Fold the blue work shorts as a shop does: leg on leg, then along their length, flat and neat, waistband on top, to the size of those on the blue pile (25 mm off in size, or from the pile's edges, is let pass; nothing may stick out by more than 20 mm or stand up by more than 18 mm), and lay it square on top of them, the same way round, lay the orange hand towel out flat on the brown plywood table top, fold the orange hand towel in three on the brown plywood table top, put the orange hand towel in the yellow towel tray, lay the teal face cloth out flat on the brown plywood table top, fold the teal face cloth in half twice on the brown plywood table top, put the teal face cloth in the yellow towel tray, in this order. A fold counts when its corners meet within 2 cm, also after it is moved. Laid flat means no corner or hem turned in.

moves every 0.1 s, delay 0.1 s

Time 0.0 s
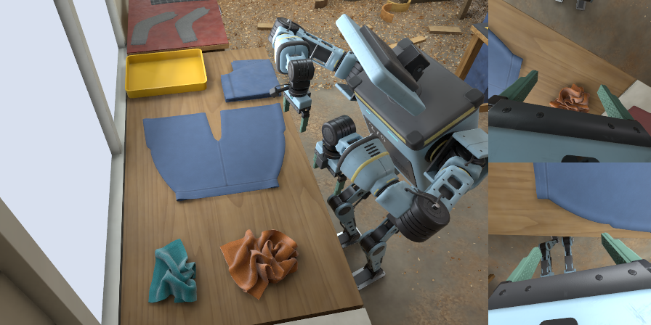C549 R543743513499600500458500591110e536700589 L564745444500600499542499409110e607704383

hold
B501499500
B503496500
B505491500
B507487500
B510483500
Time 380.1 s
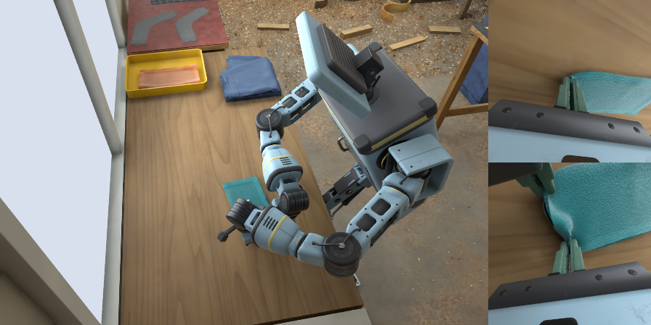C549 R523799435476596517471476593005e521739501 L505798424515597521469485594004e562735373

R498496506494500498500 L497497505
R496490510492500497500 L496492509498500499500
R496484512491500496500 L496487512495500498500
R496481513490499496500 L496484513493500497500
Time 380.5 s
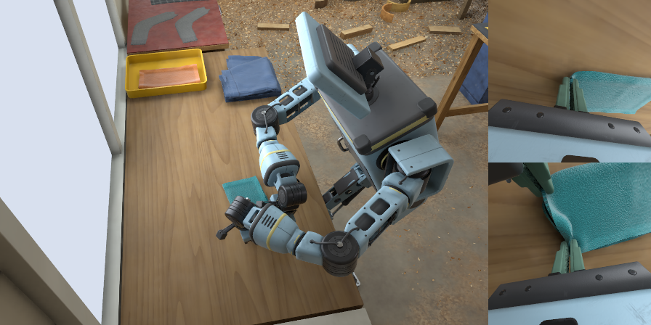C549 R522797437478597510470484594005e516739507 L503796426515597520469486594004e560734375

R496481513490500497500e484500530 L495483514492500497500
R496483513491500497500 L494483515491500497500
R495486514492500497500 L494485516491500497500
R494487516493500497500 L494488517492500497500
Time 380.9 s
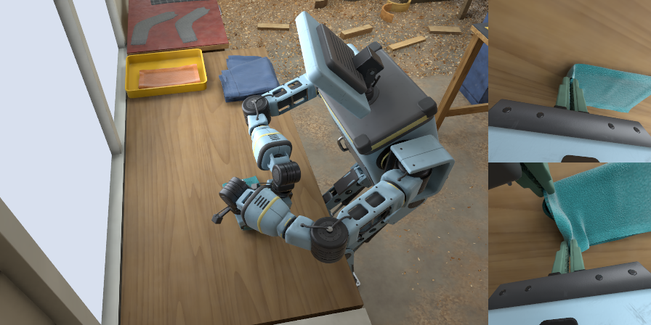C549 R520789443483598495469499595005e509738520 L501789432519598508468498595004e553729383

R494488517493500497500 L494489517493500498500
R494490517493500497500 L493489518493500498500
R494491517493500498500 L493490518493500498500
R495493515494500498500 L494493516494500498500
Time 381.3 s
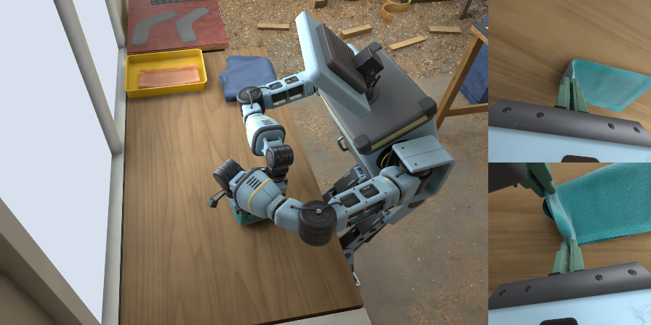C549 R518783450487598485469511595005e504738532 L498783439523597497468510594004e546725394

R497496511496500498500 L496496512495500498500
R498498505 L498498506
hold
R500500500
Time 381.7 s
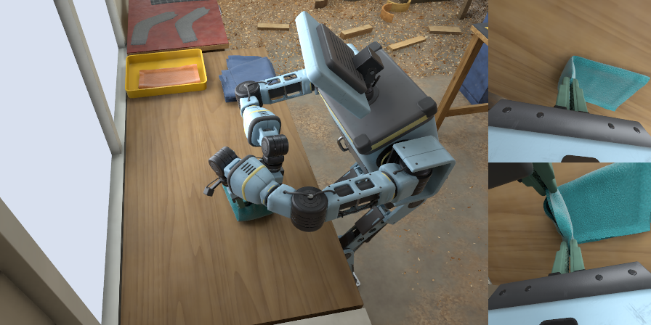C549 R516781455489597479469517594005e503739541 L496781445526596490469518593004e542723402

hold
hold
hold
B500498500
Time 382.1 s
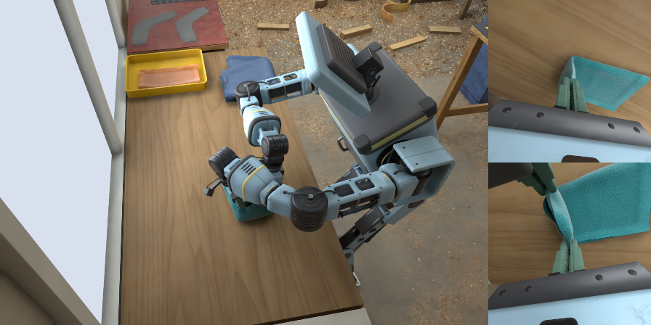C549 R516781455489597479469517594005e503739541 L496781445525596491469517593004e542723402

L500500500 B500492500
R500500500499500500500 B501483500
B502476500
B502472500
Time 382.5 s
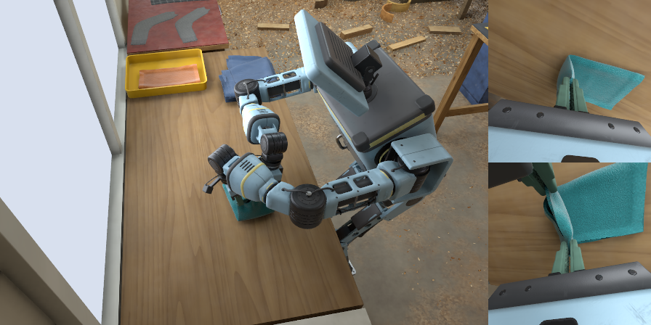C549 R515781459489597479469517594005e502739544 L495781449525596491469517593004e541723405

B501472500
B501474500
B501480500
B501488500
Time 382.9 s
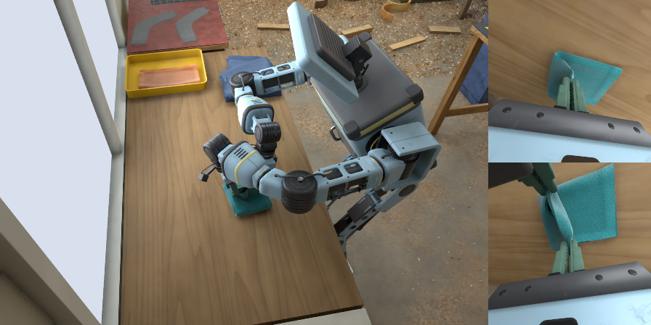C549 R511781471489597478469518594005e498739555 L491781460525596491469517593004e537723416

hold
hold
hold
hold
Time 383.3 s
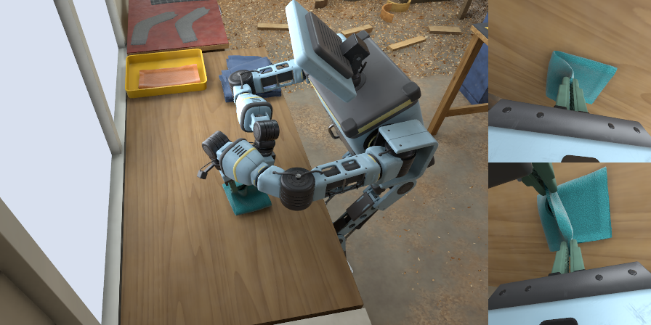C549 R510781472489597478469517594005e497739558 L490781462525596491469517593004e536723419

hold
hold
R500500500
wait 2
R499501502499500500500 L499501503499500500500
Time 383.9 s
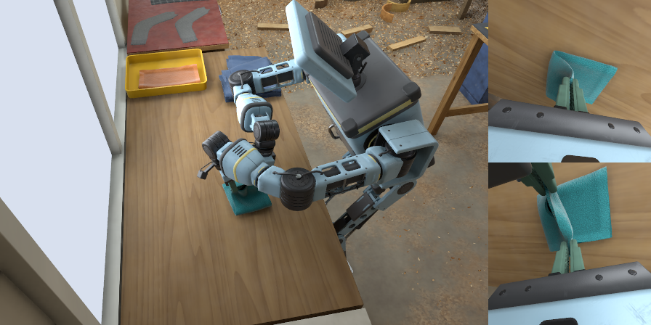C549 R510781472489597478469518594005e497739558 L490781462525596491469517593004e536723419

R499502504498500499500 L498503506498500499500
R498504507496500499500 L497505509496500499500
R497505509495500499500 L496507512495500499500
R497505510495500498500 L496507513495500499500
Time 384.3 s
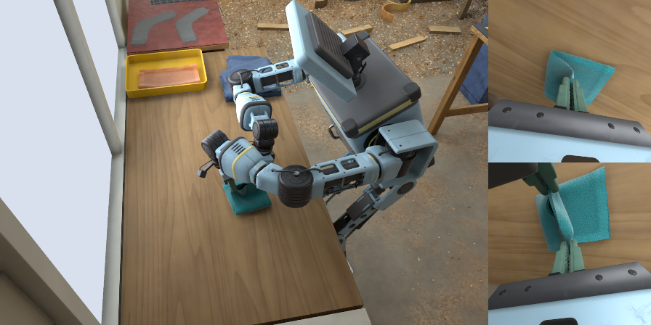C549 R509782474490596475470520593005e496740562 L489782464526596488469520593004e535724423

R496505510496500498500 L496507513495500499500
R496506510496500498500 L496507512495500499500
R496507510495500499500 L496508512496500498500
R496507511495500499500 L496508512496500498500
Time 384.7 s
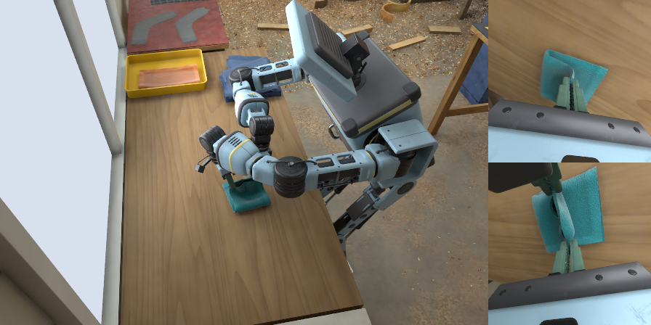C549 R508785479492595469470527591005e497743570 L487785470528594481469528591004e532725433

R496507511496500498500 L496507512496500499500
R497506509497500499500 L496505510496500499500
R498505507498500499500 L497504507
hold
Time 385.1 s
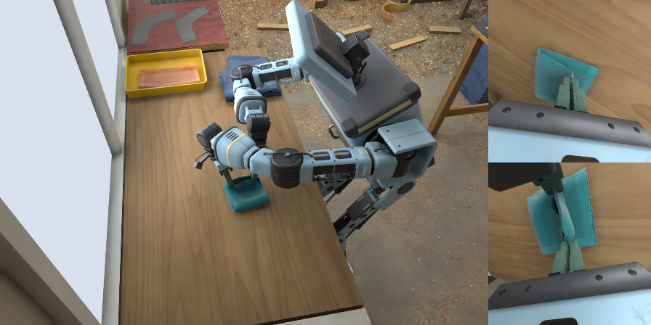C549 R506788483494593464471533590005e498746579 L486788475530592476470533589004e531727443

R500500501499500500500 L500501500
hold
R500500500
hold
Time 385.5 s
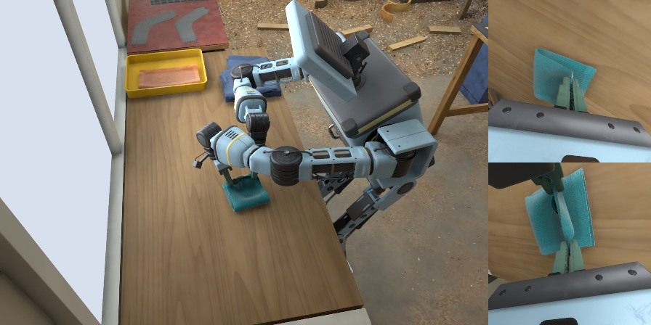C549 R506788484494592462471534589005e498747580 L485789476530592475470534589004e531728445

R500502500 L500502500499500500500
R500504500499500499500 L500504500498500499500
R500507501498500499500 L500507501497501499500
R500508501497501499500 L500508502497501499500
R500509501497501499500 L500509501497500499500
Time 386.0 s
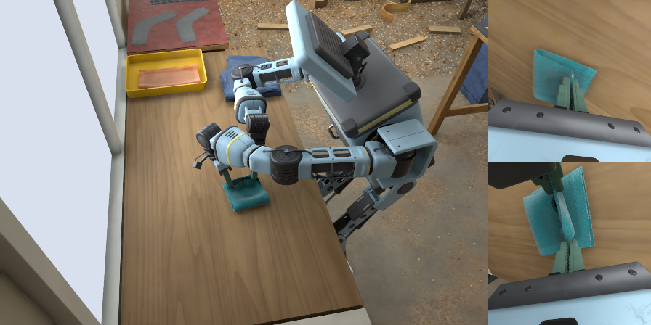C549 R506790484495592461471536589005e499748581 L485791476531591473470536588004e531729447

R500509501497500499500 L500509501497500499500
R500507500497500499500 L500507500497500499500
R500505500498500499500 L500505500
L500503500499500500500
